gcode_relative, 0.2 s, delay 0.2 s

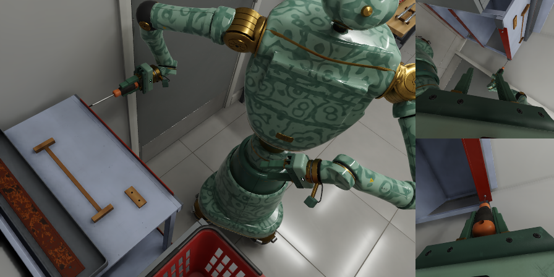R 126 -607 908, 88 -47 0, -1 -1 100, 32. L 334 -35 1035, -4 -80 -60, 7 -60 79, 50. Base. Camera 870 -167 1838, -58 -7 -81, -31 94 14

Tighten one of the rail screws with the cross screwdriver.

T1 G91 G1 X0.2 Y-0.4 Z0.6 A-22.7 B11.7 C-2.3 S22.3
